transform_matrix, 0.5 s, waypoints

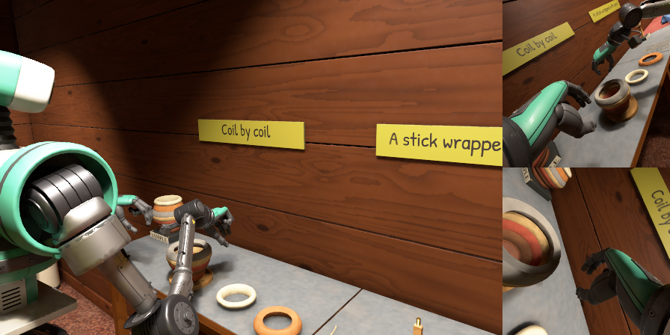R 545 -138 144, 49 -22 -84, 78 55 31, 36, tips 15 22 125, 24 72 126, 6 72 125, -10 41 66, -21 39 59. L 433 118 177, 26 -40 -88, -60 64 -48, 36, tips 15 -21 124, 24 -72 126, 7 -72 125, -10 -41 65, -21 -39 59. Base. Camera -281 -829 584, 80 56 -20, 57 -82 -4
right matrix: -0.395 0.775 0.492 0.545 0.806 0.550 -0.219 -0.138 -0.440 0.310 -0.842 0.144; gripper: 0.036; thumb: 0.015 0.022 0.125; index: 0.024 0.072 0.126; middle: 0.006 0.072 0.125; ring: -0.010 0.041 0.066; little: -0.021 0.039 0.059
left matrix: -0.753 -0.603 0.263 0.433 -0.653 0.640 -0.405 0.118 0.076 -0.476 -0.876 0.177; gripper: 0.036; thumb: 0.015 -0.021 0.124; index: 0.024 -0.072 0.126; middle: 0.007 -0.072 0.125; ring: -0.010 -0.041 0.065; little: -0.021 -0.039 0.059
base: 0.000 0.000 0.000

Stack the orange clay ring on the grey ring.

right matrix: -0.173 0.881 0.440 0.503 0.890 0.331 -0.313 -0.318 -0.422 0.338 -0.842 0.103; middle: 0.007 0.072 0.125
left matrix: -0.753 -0.603 0.263 0.433 -0.654 0.640 -0.403 0.118 0.075 -0.475 -0.877 0.177; ring: -0.010 -0.041 0.066
